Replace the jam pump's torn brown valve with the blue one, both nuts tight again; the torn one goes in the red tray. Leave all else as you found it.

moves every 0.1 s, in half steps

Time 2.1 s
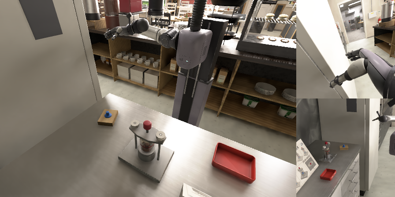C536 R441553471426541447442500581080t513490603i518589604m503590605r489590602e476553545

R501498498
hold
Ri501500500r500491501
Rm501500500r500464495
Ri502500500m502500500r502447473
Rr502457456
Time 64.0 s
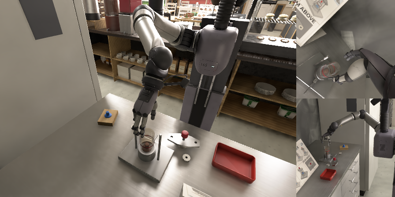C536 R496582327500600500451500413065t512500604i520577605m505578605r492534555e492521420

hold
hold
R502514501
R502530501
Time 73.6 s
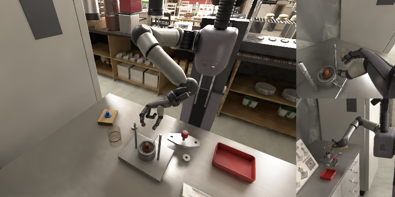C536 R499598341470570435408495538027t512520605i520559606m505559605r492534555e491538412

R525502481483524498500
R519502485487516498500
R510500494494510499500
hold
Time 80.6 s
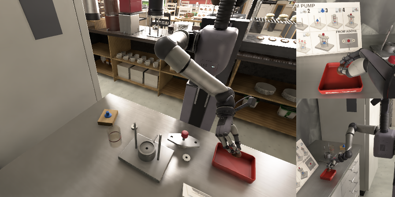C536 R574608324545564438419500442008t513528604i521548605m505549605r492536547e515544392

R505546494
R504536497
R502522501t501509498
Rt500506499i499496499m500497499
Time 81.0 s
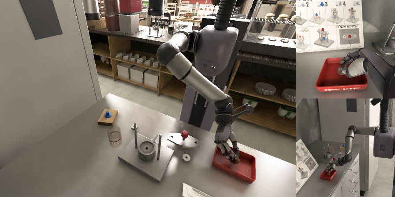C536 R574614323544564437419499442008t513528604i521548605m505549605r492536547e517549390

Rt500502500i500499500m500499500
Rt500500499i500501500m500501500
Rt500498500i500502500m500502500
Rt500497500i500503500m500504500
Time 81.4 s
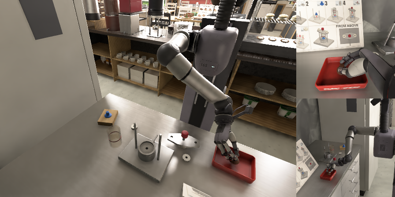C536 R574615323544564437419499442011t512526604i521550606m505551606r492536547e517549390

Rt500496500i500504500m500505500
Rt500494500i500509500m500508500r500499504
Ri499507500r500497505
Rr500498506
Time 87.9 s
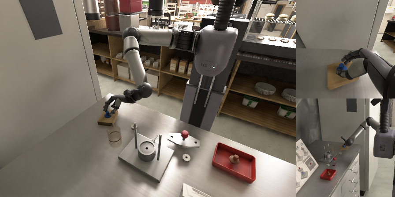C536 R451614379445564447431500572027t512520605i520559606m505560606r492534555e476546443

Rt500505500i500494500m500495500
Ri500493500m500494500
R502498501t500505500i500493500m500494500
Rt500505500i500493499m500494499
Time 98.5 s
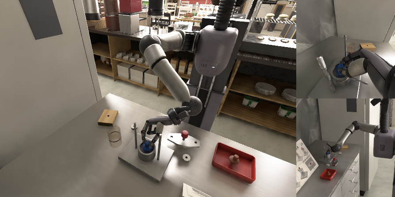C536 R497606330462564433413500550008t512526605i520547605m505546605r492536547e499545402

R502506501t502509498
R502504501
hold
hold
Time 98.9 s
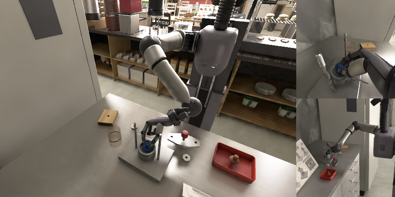C536 R497607330462564433413500550008t512526605i520548606m505546605r492536547e499545402

hold
Rt501504499i499497499m500499500
Rt499500500i500499500m500499500
Rt500498500i500501500m500502500
Rt500497500i500503500m500503500
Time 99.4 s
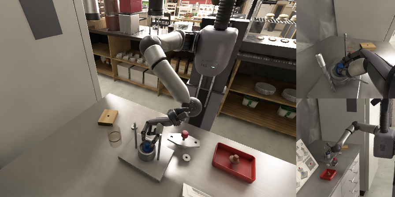C536 R497607330462564433413500550011t512524605i520548606m505547606r492536547e499545402

Rt500497500i500504500m500505500
Rt500493500i500509500m500510500r500499502
Rt500497500r500499504
Rr500499504
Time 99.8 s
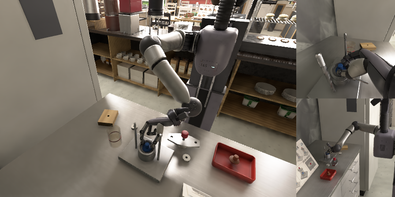C536 R497607330462564434413500550024t512519605i520556606m505556605r492535549e499545402

Rt501501500r500499505
Rr500499504
hold
Rr500500502
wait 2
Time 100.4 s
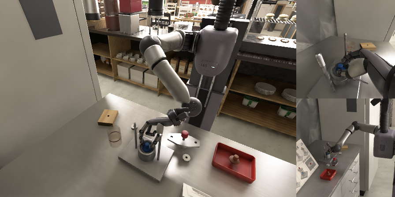C536 R497607330462564433413500550025t513520605i520558606m505558606r492534555e499545402

R508488511
R515476525
R515466538504494502500e476478526
R510464547510488503500
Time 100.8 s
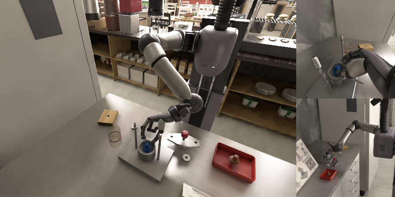C536 R498605333462564433413500549025t513520605i520558606m505558606r492534555e498543404

R498472546516478503500
R487480540522472504500t500498500i500503500m500503500
R480486537525468503500t500489500i500511500m500512500
R478488536527466504500t500481500i500519500m500520500
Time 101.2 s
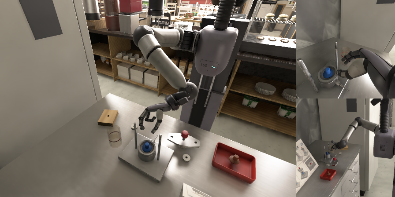C536 R497600341471572436406492534032t513517605i520562606m505562606r492534555e491537412

R477490533525464503500
R476490531525464503500t500490499i500509499
R473490529525466503500
R469488527526466506500
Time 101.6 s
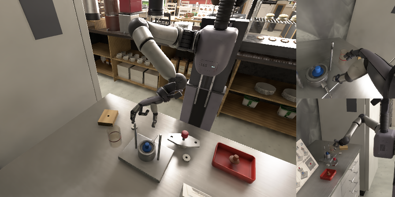C536 R493599347483581443401487511064t513501605i520577605m505578606r492534555e486532423

R464488523524466505500
R458488517525466503500
R451488505525466503500
R444488495527466504500
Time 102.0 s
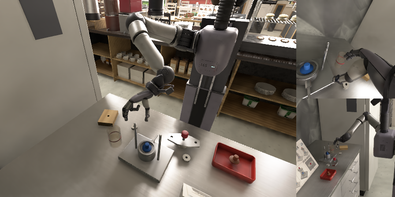C536 R485597351492588454402484487064t513501604i520578605m505578605r492534555e482529434

R452488488526466506500
R462490486524466505500
R470492488525466503500
R471492486525466503500e501496507
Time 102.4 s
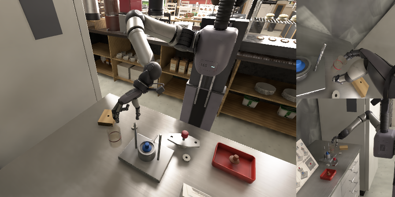C536 R478596349497594466407485467064t513501604i520578605m505578605r492534555e482527438

R471494486527464504500
R470494483526464506500
R468492482526464506500
R467492482524466505500
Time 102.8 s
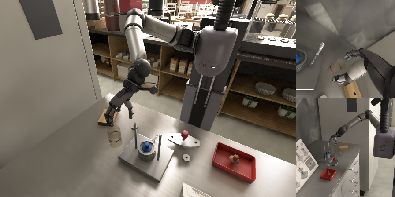C536 R472596347500598481417490446064t513501604i520578605m505578605r492534555e483526437

R468492482522468504500
R471494482521470503500
R477494484517476502500
R484494488513482502500
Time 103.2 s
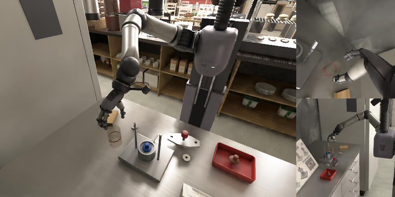C536 R466595344500600496430498428064t513501604i520578605m505578605r492534555e484526434

hold
R498498499504496502500
hold
hold
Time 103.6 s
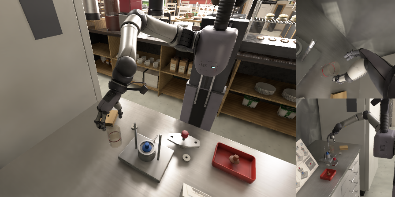C536 R465594343500600500434500425064t513501604i520578605m505578605r492534555e484526432

hold
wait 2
R502514501
R500530500
R501546498
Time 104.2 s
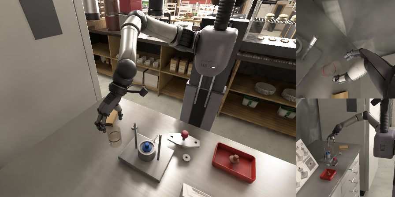C536 R464598343500600500434500425064t513501604i520578605m505578605r492534555e484527432

R501552498
R503548499
R502540501
R502524501
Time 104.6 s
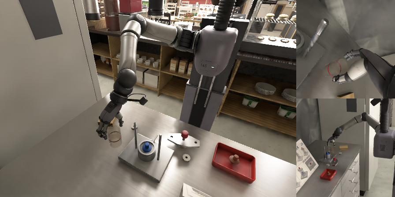C536 R464606343500600500433500425064t513501604i520578605m505578605r492534555e484530429

hold
hold
Rt500505500i500495500m500496500
Rt500506500i500494500m500495500
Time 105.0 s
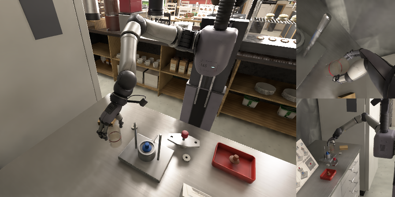C536 R464607343500600500434500425063t513502604i520577605m505577606r492534555e484531429

Rt500506500i500494500
Rt500506500i500494500m500495500
Rt500505500i500494500m500495500
Rt500505500i500495500m500495500
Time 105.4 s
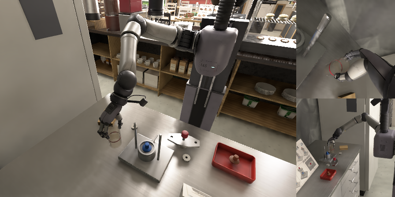C536 R464607343500600500434500425047t513509604i520568605m505570606r492534555e484531429

Rt500500501i500498500m500495500
Ri500501500m500495500
Rm500494500
Rt500504499i500498500m500499499
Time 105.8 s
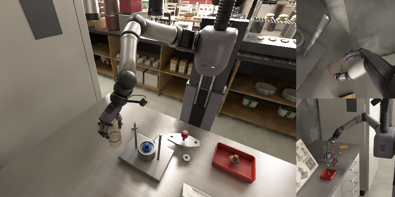C536 R464607343500600500434500425047t513507605i520569605m505566606r492534555e484531429

Rt501511499i499494500m500497499r500500498
Rt501518497i499491499m500494498
R503496499t501517498m500492498r500500497
R504486500t501518497i499490499m500490498
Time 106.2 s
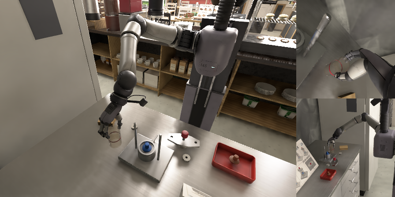C536 R464607343500600500434500425043t513511605i520567605m505566605r492534553e484531429

R504474500r500500498
R504466502r500500498
R502466501r500500498
R502476501
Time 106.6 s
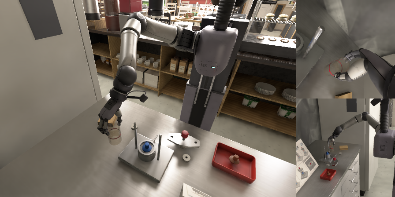C536 R465603343500600500434500425043t513510604i520566605m505566605r492534551e484529430

Rr500500498
hold
hold
R513486511r500501498
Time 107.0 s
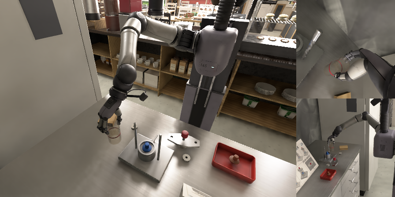C536 R464601343500600500434500425043t513510604i520566605m505566605r492534549e484528430

R525474521500498500500
R546454538500494500500
R564438547500490500500
R582422542500488500500t500518498r500501499
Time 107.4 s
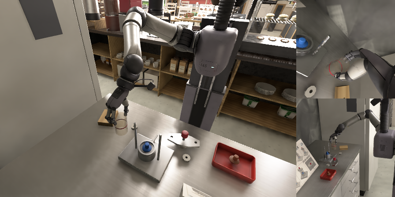C536 R472593349500600500436499423043t513510604i520566605m505566605r492535547e483524437

R591416528500488500500
R597414502500488500500e515462514
R595416479502488501500e523462489
R589418454503488499500
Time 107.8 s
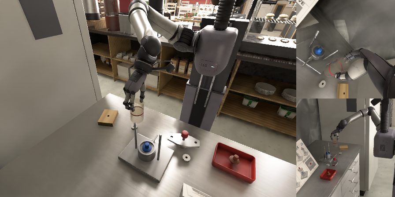C536 R489578349499600499442499418043t512510605i520566605m506565605r492536546e486517441

R576420435501488498500
R551428414501488498500
R526444401500488500500
R504484413500490500500
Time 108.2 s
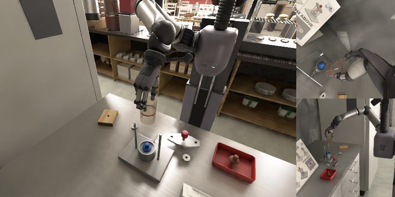C536 R497566334500600500448500414043t512510605i520566605m506565605r492536546e493512430

R497526437
R496562467
R499580488
R501588498
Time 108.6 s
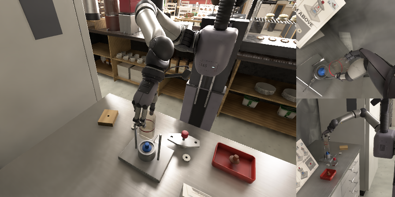C536 R496577328500600500450500413043t512510605i520566605m506565605r492536546e494517421

R502588501
R502574501
R504556502
R504530502
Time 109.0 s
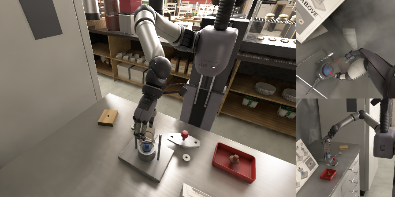C536 R496589328500600500450500413043t512510605i520566605m506565605r492536546e493521419

R504512502
hold
hold
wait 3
R504496502494498504500
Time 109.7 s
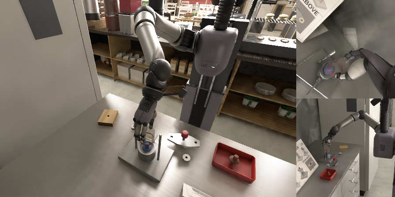C536 R496591328500600500450500413043t512510605i520566605m506565605r492536546e493522418

R505496504488498507500
R505498507481498511500
R507498508480500513500
R510500507484500510500t502519497i500491499m499491498
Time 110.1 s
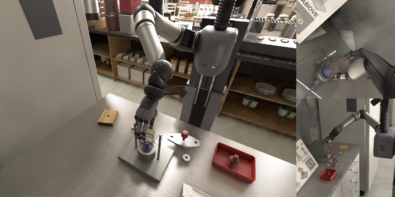C536 R496591328494599491451489413043t512510605i520566605m506565605r492536546e493520420

R507504503490500506500
R505504504
R505502507
R508500511
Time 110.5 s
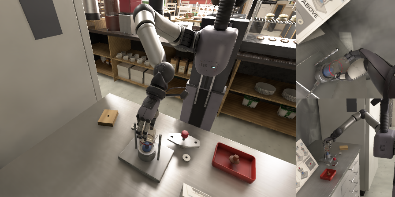C536 R497592329492599486451484414043t513510605i520566605m505565605r492536546e492520421

R508498511
R508498511
R506500505
R504502502501500498500
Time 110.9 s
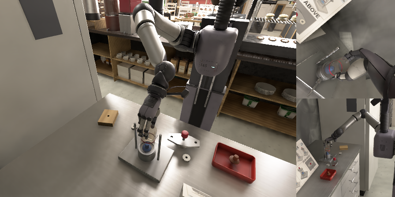C536 R498592331492599486451484414043t513510605i520566605m505565605r492536546e492520422

R501504498504500497500
R500504496506500496500
R497504492510500494500
R496504489512500493500
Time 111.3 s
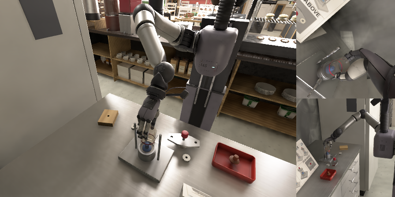C536 R498593330493599488451487414043t513510605i520566605m505565605r492536546e492520421

R494504488514500494500
R496502489514500494500
R498500490512500494500
R499500493509500495500
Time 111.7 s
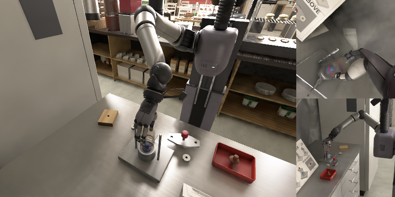C536 R496594328498600498451497413043t513510605i520566606m505565605r492536546e494521418

hold
hold
hold
Rt501515498i499492499m500493499
Rt500506500i500497500m500497500
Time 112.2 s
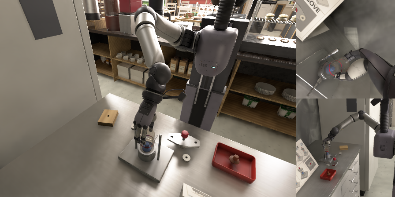C536 R496594328500600500451500413043t513510605i520566606m505566605r492536546e494522417

Rt500499500i500501500m500501500
Rt500498500i500502500m500502500
Rt500497500i500503500m500503500
Rt500496500i500504500m500504500
Rt500492500i500509500m500510500r500499504
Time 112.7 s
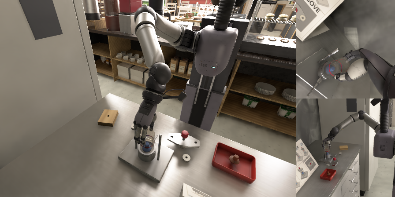C536 R496594328499600500451500413050t512506605i520570606m505569606r492536546e494522417

Rt500494500
Rt500497500r500499504
Rr500499505
hold
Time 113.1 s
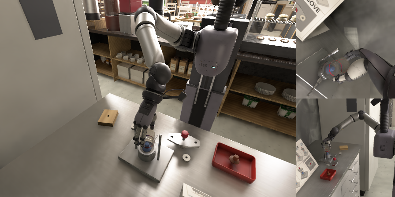C536 R496594328499600500451500413064t512501605i520577606m505577606r492534552e494522417

Rr500500504
Rr500500502
hold
hold
R503480499
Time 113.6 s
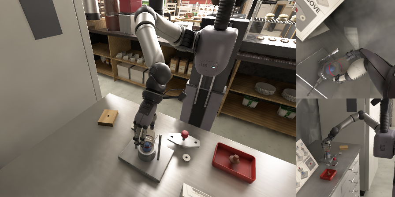C536 R496594328499600500451500413064t512501605i520577606m505578606r492534555e494522417

R504462502499500497500
R508440506497504496500
R513434515493510497500
R521450526487520494500
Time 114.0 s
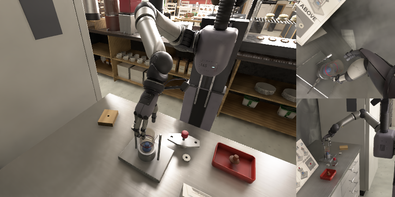C536 R497586329501600498449499414064t512501605i520577606m505578606r492534555e494519420

R528476534480528490500t500502500i499497500m500496500
R534498539477534489500t500510500i499489500m500489500
R538506541474536490500m500488500
R543512541474536490500t500509500i500491500m500495500
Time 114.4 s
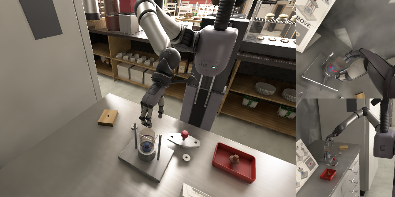C536 R502583335506599484433492426048t512508605i520569606m505569606r492534555e493514426

R546514538474534490500t500502500m500496500
R546516533475534488500t500502500
R541516529475536488500t500503500
R541518525475536488500t500504499i500498499m500497499
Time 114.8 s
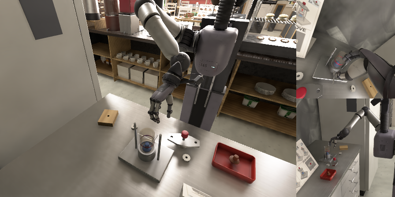C536 R511587341507593465416486447039t512513605i520564606m505565606r492534555e493514427

R541520522475536488500t500502500i500500499m500500499
R543522521475536488500i500501500
R545522522475536488500
R545522522474534490500
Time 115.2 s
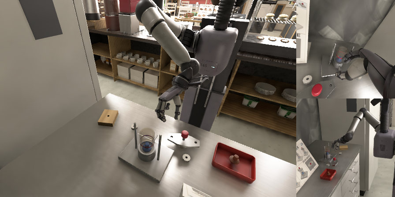C536 R517590344505587451407486466038t512514605i520565605m505565605r492534555e495516421

R545522522474534490500
R544522519475534488500e518530449
R544522519475536488500e523536444
R544522519475536488500
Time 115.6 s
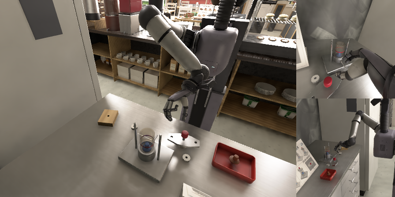C536 R525594348498577436401491492038t512514605i520565605m505565605r492534555e498521413

R545522522474536490500
R549522524474534490500
R548522525476530490500e546530447
R539518521482524491500e542518458
